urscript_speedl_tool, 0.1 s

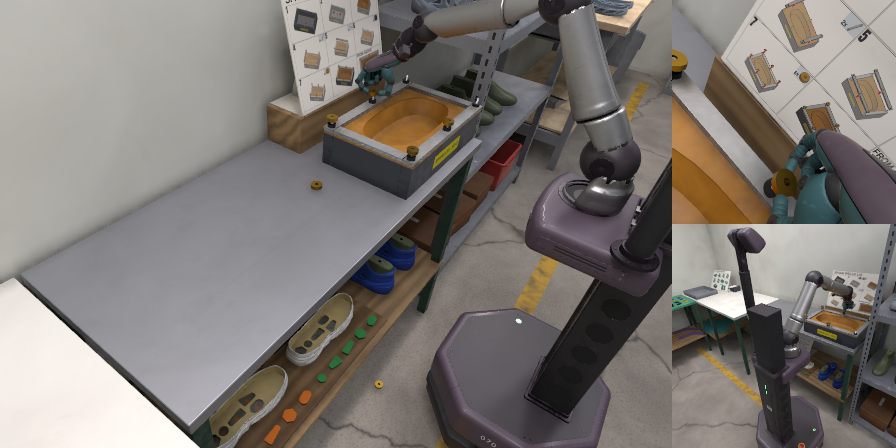R 146 559 1260, 0 100 0, -94 0 35, 14, tips 17 26 106, 18 66 108, 7 45 65, -10 42 57, -22 41 52. Base. Camera 1509, 4 64 77, 100 -7 0

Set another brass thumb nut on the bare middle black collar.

speedl(in_tool([0.004, 0.004, 0.026, 0.00, 0.00, 0.00]), a=5)
rq_move(255)
set_thumb([0.000, 0.000, 0.000])
set_index([0.000, 0.000, 0.000])
set_middle([0.000, 0.000, 0.000])
set_ring([0.000, 0.000, 0.000])
set_little([0.000, 0.000, 0.000])
set_base([0.000, 0.000, 0.00])
